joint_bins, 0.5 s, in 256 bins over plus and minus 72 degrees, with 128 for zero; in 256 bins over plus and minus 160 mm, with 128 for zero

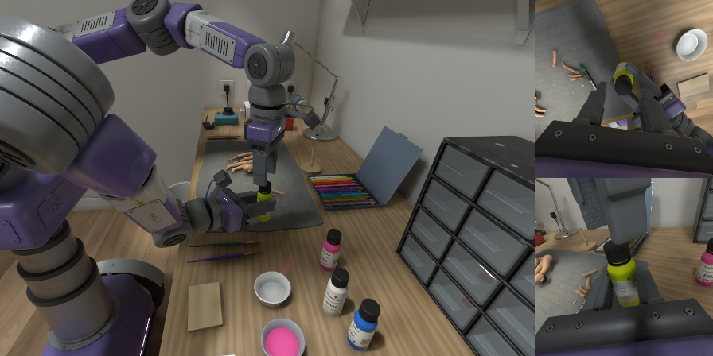R joints 26 68 13 114 -40 -64 151, 557 -77 106, 87 46 -17, 47 -88 0, 34. L joints -11 73 33 54 -52 76 -162, 555 -78 181, 0 0 -100, -49 -87 0, 49. Torso joints 236. Camera 471 -567 464, 16 85 -51, 99 -16 4

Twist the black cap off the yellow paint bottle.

128 128 128 128 128 128 128 3 128 130 128 127 127 127 124 125 128
